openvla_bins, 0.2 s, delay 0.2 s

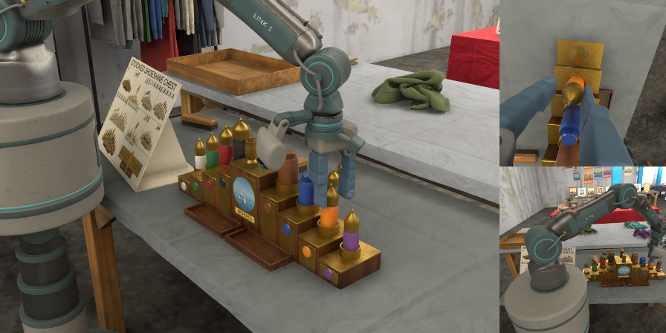R 140 62 1099, 3 92 39, -90 20 -40, 44. Base. Camera 1340, -3 -92 -38

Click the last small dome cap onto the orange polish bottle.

126 125 126 128 128 128 123 128 128 128
